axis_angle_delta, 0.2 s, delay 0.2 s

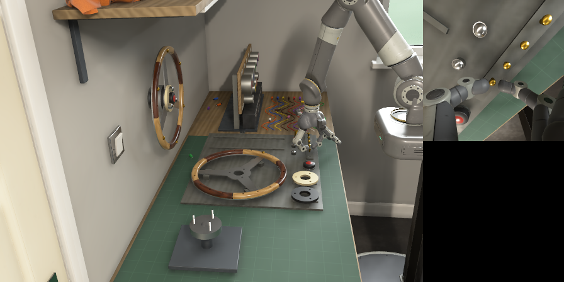R 391 -160 29, 0 0 -100, -83 -55 0, 14, tips 0 -20 158, 30 125 157, 0 17 160, -30 125 157. Base. Camera 473 1546 879, 18 -89 -43, -98 -17 -6

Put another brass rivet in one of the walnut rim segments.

position: 0.0 0.0 0.0; rotation: -0.18 -0.88 -0.44 0.1; gripper: 0.4; thumb: 0.0 0.5 0.0; index: 0.0 0.0 0.0; middle: 0.0 -0.5 0.0; ring: 0.0 0.0 0.0
